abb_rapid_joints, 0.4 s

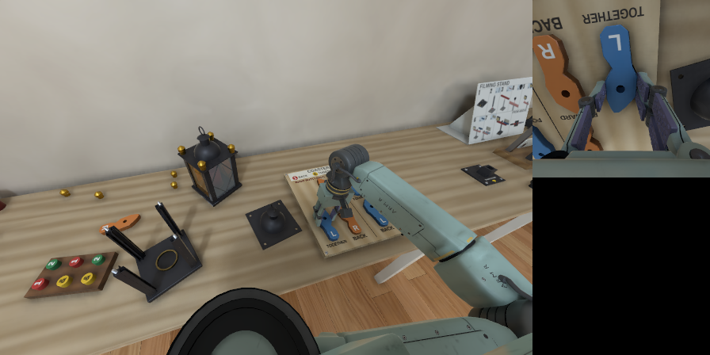R joints 107 90 -85 120 -88 94 -160, 512 -304 42, 0 0 -100, 12 99 0, 43. Torso joints 599. Base. Camera 234 -22 571, 68 -19 -71, -27 -96 0
MoveAbsJ [106.8,89.9,-85.2,120.3,-87.5,94.2,-159.8], vmax, fine, tool0;
g_MoveTo 42.6;
Set_torso [598.8];
Set_base [0.0,0.0,0.0];

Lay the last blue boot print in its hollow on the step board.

MoveAbsJ [106.8,89.6,-85.6,120.3,-87.9,93.9,-159.8], vmax, fine, tool0;
g_MoveTo 33.0;
